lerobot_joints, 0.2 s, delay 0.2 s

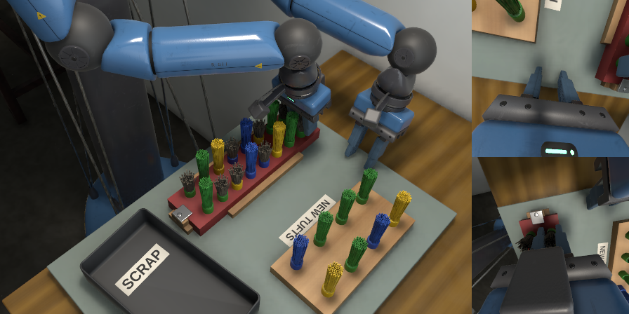R joints -50 11 82 10 -82 -43, 348 161 874, -1 24 -97, 100 4 0, 22. L joints 8 5 82 16 -88 83, 458 208 836, 1 -28 -96, -100 -3 0, 34. Torso joints 800. Base. Camera 717 -353 1549, -46 42 -78, 68 74 0
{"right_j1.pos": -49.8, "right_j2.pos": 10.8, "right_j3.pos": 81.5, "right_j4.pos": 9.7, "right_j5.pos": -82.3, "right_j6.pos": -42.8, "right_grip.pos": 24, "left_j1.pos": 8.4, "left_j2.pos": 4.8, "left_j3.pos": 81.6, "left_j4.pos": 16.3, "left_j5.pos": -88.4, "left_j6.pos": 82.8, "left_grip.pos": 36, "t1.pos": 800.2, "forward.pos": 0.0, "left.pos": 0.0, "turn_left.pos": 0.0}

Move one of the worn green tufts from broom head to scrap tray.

{"right_j1.pos": -49.8, "right_j2.pos": 10.5, "right_j3.pos": 85.1, "right_j4.pos": 9.6, "right_j5.pos": -85.4, "right_j6.pos": -42.2, "right_grip.pos": 0, "left_j1.pos": 8.2, "left_j2.pos": 4.8, "left_j3.pos": 80.1, "left_j4.pos": 16.4, "left_j5.pos": -87.0, "left_j6.pos": 82.7, "left_grip.pos": 36, "t1.pos": 799.4, "forward.pos": 0.1, "left.pos": -0.1, "turn_left.pos": 0.0}
